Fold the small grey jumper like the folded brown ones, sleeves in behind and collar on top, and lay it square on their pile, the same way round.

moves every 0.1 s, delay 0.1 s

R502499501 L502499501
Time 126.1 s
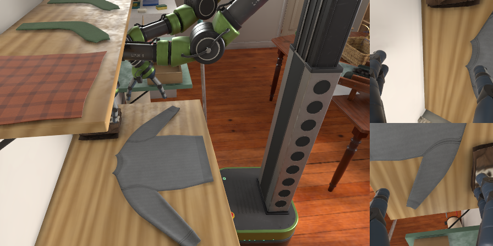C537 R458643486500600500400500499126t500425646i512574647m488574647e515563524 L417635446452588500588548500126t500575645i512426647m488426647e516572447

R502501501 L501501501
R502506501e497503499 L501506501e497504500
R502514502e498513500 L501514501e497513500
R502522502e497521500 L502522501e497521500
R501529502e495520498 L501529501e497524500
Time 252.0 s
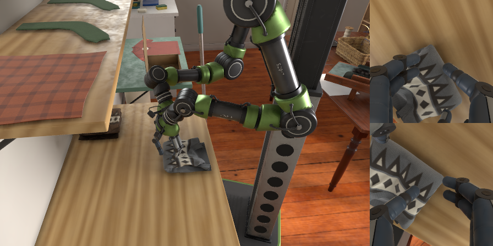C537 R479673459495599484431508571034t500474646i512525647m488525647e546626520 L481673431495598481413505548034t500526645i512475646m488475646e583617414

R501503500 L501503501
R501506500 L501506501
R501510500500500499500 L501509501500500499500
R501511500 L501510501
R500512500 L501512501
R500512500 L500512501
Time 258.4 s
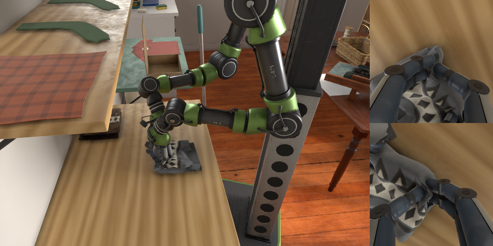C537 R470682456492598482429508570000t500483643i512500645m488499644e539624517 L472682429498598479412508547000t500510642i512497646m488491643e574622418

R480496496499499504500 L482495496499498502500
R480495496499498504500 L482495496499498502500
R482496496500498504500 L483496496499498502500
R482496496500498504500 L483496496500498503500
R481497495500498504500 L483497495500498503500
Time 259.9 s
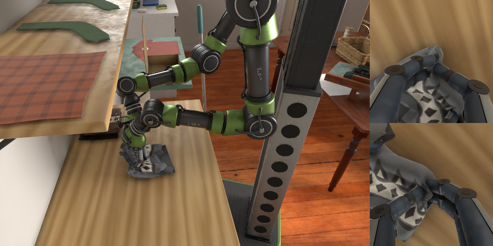C537 R443679448479596480422496563000t500483642i512500645m488499644e519612508 L449679422490597477407499537000t500510642i512497646m488491643e557627423

R482497494501499504500 L483497494501499505500
R481497494501499504500 L482497494501500505500
R481497495501500504500 L482497494502500505500
R482497496501501503500 L482497495502501504500
R481497496501502503500 L481496496502501505500
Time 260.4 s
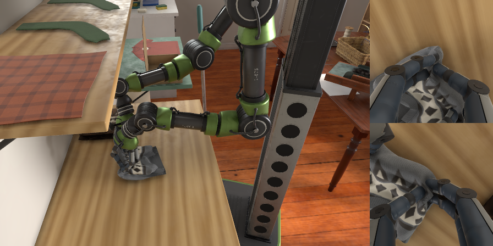C537 R434678446474595481422491561000t500483642i512500645m488499644e512606504 L441678420484596479407492536000t500510642i512497646m488491643e553628424

R481497497501502503500 L480497496501502505500
R481496498501502503500 L479496497501503505500
R482496499500503503500 L479496498501504504500
R482496500500504503500 L479496499501504504500
R482496501500505502500 L478496499501505504500
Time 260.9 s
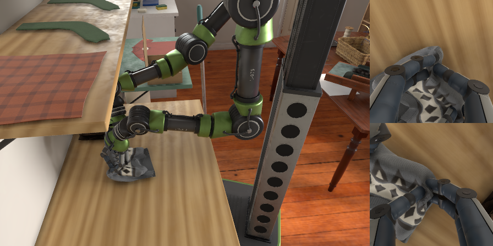C537 R426677444470594483424487563000t500483642i512500645m488499644e504598501 L432677418477596482409486538000t500510642i512497646m488491643e547629425

R483495502500506502500 L478496500500506504500
R484495503499506502500 L478495501500507504500
R485495504499507502500 L478495503500507503500
R485495506499508501500 L477494504500508503500
R486494507498509501500 L478495506499509503500
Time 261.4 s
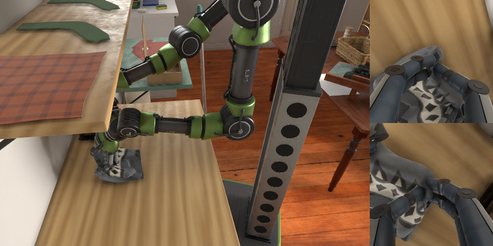C537 R418676444466593485430486570000t500483642i512500645m488499644e498591499 L422675418471594485413481546000t500510642i512497646m488491643e540629425

R488495508498509500500 L479495507498510503500
R490495510497510500500 L480495509498511502500
R491494512496512500500 L479494511497512502500
R493494514495514500500 L479494514497514502500
R495494515495514500500 L480494515497514502500
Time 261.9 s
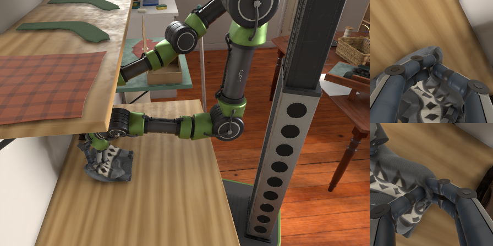C537 R412674448464592487440488580000t500483642i512500645m488499644e496588500 L412674421466593487422480559000t500510642i512497646m488492643e531629424

R497495511497510500500 L486495511498511501500
L493497506
hold
hold
hold
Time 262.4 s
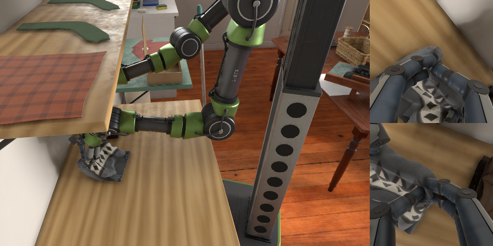C537 R410672451463592488451492587000t500483642i512500645m488499644e499594504 L406672425463592489431481569000t500510642i512497646m488492643e525628424

L502499501
hold
L502499502
R502498502 L503499502
hold
hold
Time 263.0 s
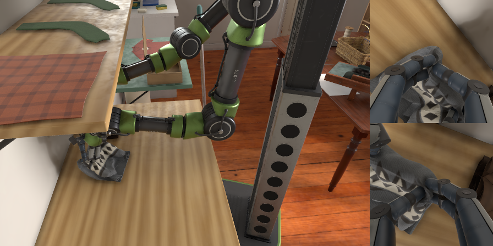C537 R410672451463592488451492587000t500483642i512500645m488499644e500594504 L406672425463592489431481569000t500510642i512497646m488492643e525629424

hold
R502499501
R501498503499503500500 L498497503499502501500
R500496507497507500500 L492494507497506502500
R500494512496512500500 L487492513496511502500
R500493516494515500500 L483492519495515502500
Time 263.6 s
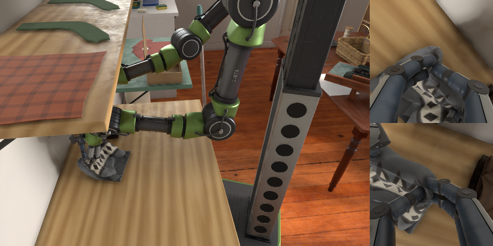C537 R410672452463592488454493588000t500483642i512500645m488499644e501596505 L405672426462592489432481571000t500510642i512497646m488492643e525628424

R500493518494517500500 L483493522495517502500
R500494517494516500500 L485495522495516502500
R500495516494516500500t500523489 L486495522495516502500
R501495517494516499500 L487495523494516502500i500524486
R502495518494516499500 L487495525494516502500
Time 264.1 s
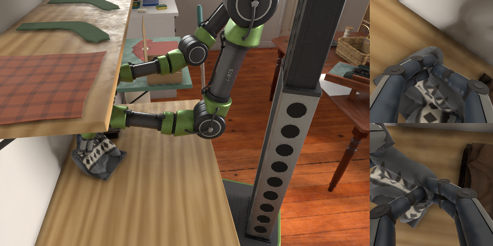C537 R409670459460591489475501597000t500484642i512500645m488499644e508605510 L398670434458590491450485586000t500510642i512497646m488492643e517627424

R503496518494515499500 L489495525494516502500
R503496517495515500500i500479488 L490496525495515501500
R503496517495515500500 L492495525494515501500
R504496517495515500500 L492495526494514501500
R504496516495514500500m500481489 L493496525494514501500
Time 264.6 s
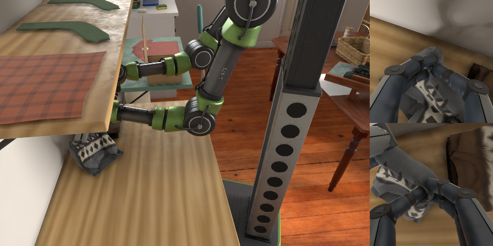C537 R409668466459591491498509600000t500484642i512499645m488499644e514611514 L393668445454589493472492596000t500509642i512497646m488492642e510625426

R504496516495513500500 L494496525495513501500
R504496516495513499500 L495496525494513501500
R504495516494513499500 L496495526494513501500
R504496515495512499500 L496496525494512500500
R504496516495512500500 L497496525494511500500
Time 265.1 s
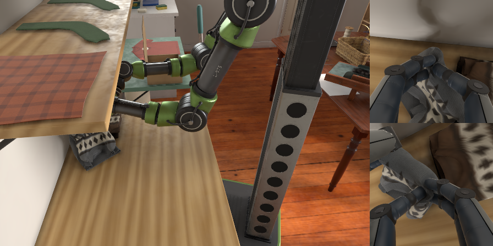C537 R411667473459591492518517597000t500484642i512499645m488498644e520616517 L390667456452587495491501600000t500509642i512497646m488492642e504623429

R504497516496512500500 L497496526494511499500
R504496517496511500500t500523489 L498496526494511499500
R505497516496510499500 L498496525495510499500
R504497516496510499500 L499497524495510500500
R504497516496510499500 L499497525496509500500
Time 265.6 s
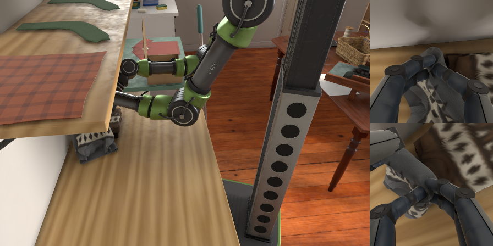C537 R412666479458591493534523591000t500484642i512499645m488498644e525619520 L388666466452587495507510599000t500509642i512497646m488492642e499620433

R504497517496510499500 L500497525495509500500
R503497516497509500500 L500497524496508499500
R503498514498507500500 L500497520496507499500
hold
hold
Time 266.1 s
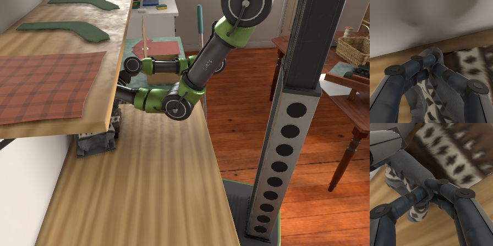C537 R413665486459591494546527585000t500484642i512499645m488498644e529621522 L388665476452587495520516597000t500509642i512497646m488492642e494618437

hold
hold
hold
hold
R501499500
hold
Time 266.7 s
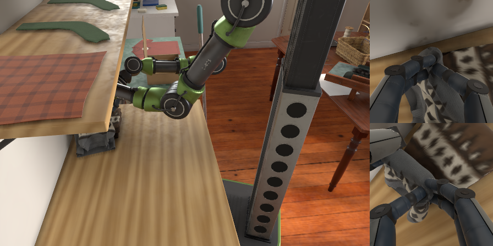C537 R413665487459591494547527584000t500484642i512499645m488498644e529621523 L387665477452588495521517596000t500509642i512497646m488492642e493617438

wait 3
L500499500
R501499502 L500499502
R502499505499502500500 L500499507499502500500
R502499508498503499500 L501499512499503500500
R503499511498504499500 L501500515498504500500
R502499512498504499500 L501500516498504499500
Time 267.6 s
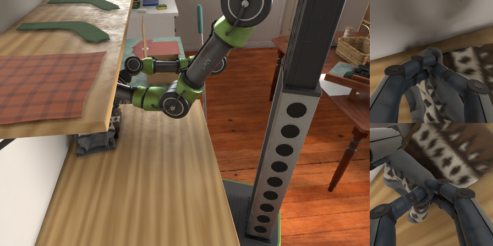C537 R413665488459591494549528583000t500484642i512499645m488498644e530621523 L387665479452588495523518596000t500509642i512497646m488492642e493617439

R502500512498504500500i500479487 L500500517498504499500
R502501513498504500500 L500500518498504499500
R502501513499504500500 L500501518498504499500
R502501514499504499500 L500501518498504499500
R502501514499504499500 L501502519498504499500
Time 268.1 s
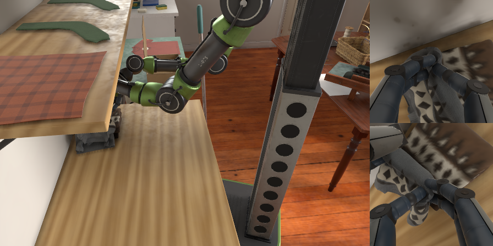C537 R413666493459591494554529579000t500484642i512499645m488498644e531622525 L387665486453588495528520594000t500509642i512497646m488492642e490614442

R502502515499503499500 L500502520498504499500
R502503516499503499500 L500503520499503499500
R501504516500503499500 L500504520499503499500
R501505516500504499500 L501504520499503498500
R501505515 L501505519499503498500
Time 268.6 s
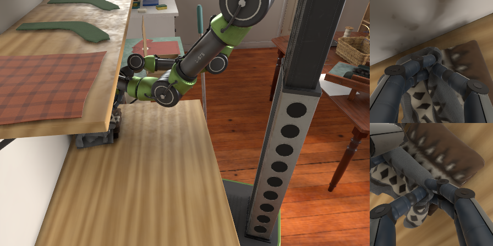C537 R413667499460592495558530576000t500484642i512498645m488498644e532622526 L387667495454589495534522592000t500509642i512497646m488492642e486611447

R501505515500503499500 L500504519499503498500
R501505514499503499500 L501505517499503498500
R501505514499503499500 L500504516
R501505513 L501505514499502499500
R501505513500502500500 L500504514500502499500
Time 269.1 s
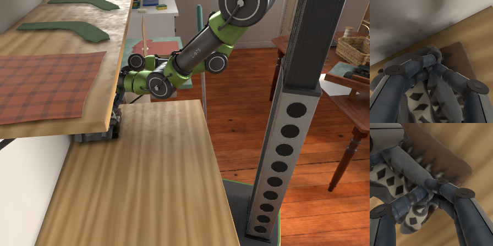C537 R413670505462592496562529573000t500484642i512498645m488498644e532622528 L386670502457590495538523590000t500509642i512497646m488492642e482606452

R501505512499502500500 L501504513499503498500
R501505511499502499500 L501504512
R500505510499502499500 L501504511500502499500
R500505510500502499500 L501504509500502499500
R500504508 L501503507
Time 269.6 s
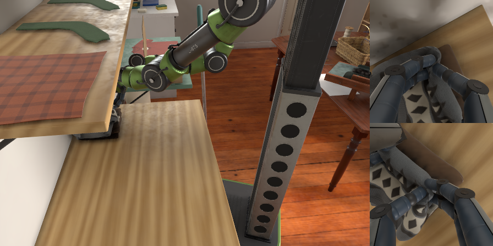C537 R413672510462593495564530571000t500484642i512498645m488498644e532622529 L386672508459591496541523588000t500509642i512497646m488492642e478601455

R501502505 L501502505
hold
hold
hold
hold
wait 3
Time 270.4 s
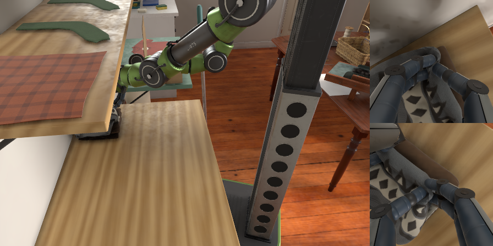C537 R413673512463593496565529570000t500484642i512499645m488498644e532622530 L386672510459591496542523588000t500509642i512497646m488492642e476599457

R501497501 L502498500
R501494502 L502496500501499500500
R502492502 L502493501
R502491503501499500500 L503492501
R503491503 L503491501500499500500
R504492503501498500500 L504492501500498500500
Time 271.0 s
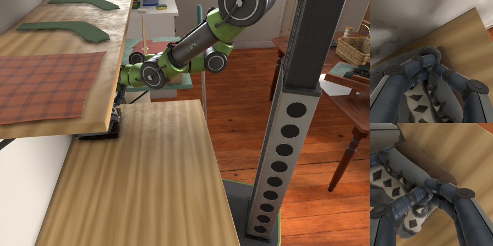C537 R413671513463593496565529571000t500484642i512499645m488498644e532622530 L387670510459591496542522588000t500509642i512497646m488492642e477600457

R504493503t500523489 L504493502501498500500t500478488
R505495503 L505495502501498500500
R505497504501499500500 L505497502
R505498504501498500500 L506498502501499500500
R505498505 L506499502501499500500
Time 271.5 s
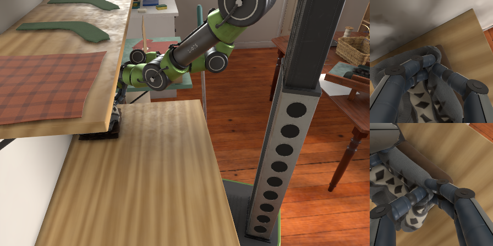C537 R415669515463593496563528572000t500485642i512499645m488498644e533623530 L388669511460591496539521589000t500509642i512497646m488492642e479602457

R506499505500498500500 L507499502501498500500
R507499505 L507499503
R508499505501499500500 L507499504m500512495
R508499505501499500500 L508499504500499500500
R507499504 L507499503
